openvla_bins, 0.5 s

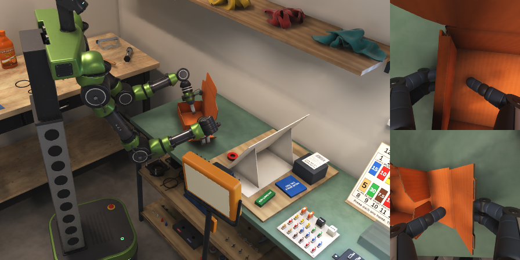R 42 40 2104, -3 53 85, 23 83 -51, 30, tips 0 -24 129, 12 24 131, -12 23 130. L -13 -109 2365, 17 69 71, 25 66 -71, 36, tips 0 27 129, 12 -26 130, -12 -26 131. Base. Camera 1315, 5 -81 -59

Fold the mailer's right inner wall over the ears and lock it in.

121 69 132 123 147 105 59 128 128 128 128 128 128 128 128 128 128 128 128 128 128 128 90 128 128 128 128 128 128 128 128 128 128 128 128
